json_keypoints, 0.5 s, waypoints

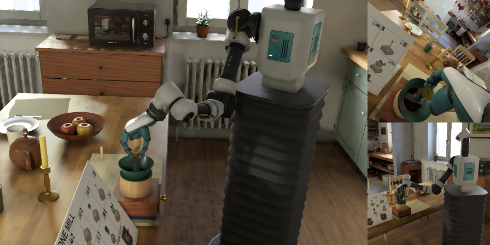R 563 -281 240, 1 1 -100, 49 -87 0, 26, tips 16 27 124, 24 67 125, 6 68 125, -10 40 59, -22 41 53. Base. Camera 1534 464 902, -79 -46 -41, -52 85 4
{"arm": {"points": [562.3, -281.8, 359.5, 551.8, -261.0, 239.6, 574.2, -300.7, 239.4], "thumb": [16.0, 27.0, 124.1], "index": [24.3, 67.5, 124.9], "middle": [6.0, 67.9, 124.9], "ring": [-10.0, 40.3, 58.6], "little": [-21.6, 40.6, 52.7]}, "base": [0.0, 0.0, 0.000]}

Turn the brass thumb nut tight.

{"arm": {"points": [561.8, -282.7, 359.4, 569.8, -268.5, 239.5, 556.3, -296.4, 239.3], "thumb": [16.7, 40.1, 120.4], "index": [23.1, 61.1, 123.3], "middle": [6.0, 61.7, 122.8], "ring": [-9.9, 42.4, 56.0], "little": [-21.7, 41.7, 50.5]}, "base": [-0.1, 0.0, 0.000]}
